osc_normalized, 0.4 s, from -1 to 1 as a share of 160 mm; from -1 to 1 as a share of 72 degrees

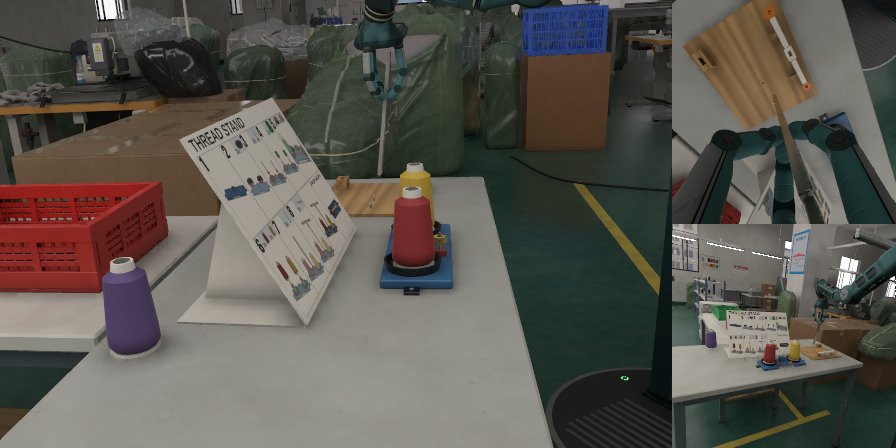R 459 -406 985, -4 4 -100, 10 99 4, 2, tips 0 -7 149, 12 7 153, -7 4 150. Base. Camera 1173 772 1145, -43 -85 -30, -89 46 -6

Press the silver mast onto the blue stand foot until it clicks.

[0.433, 0.387, 0.044, 0.009, 0.015, -0.001, 0.43, 0.000, -0.006, 0.000, 0.000, 0.000, -0.006, 0.000, 0.000, 0.000, 0.000, 0.000, 0.000]
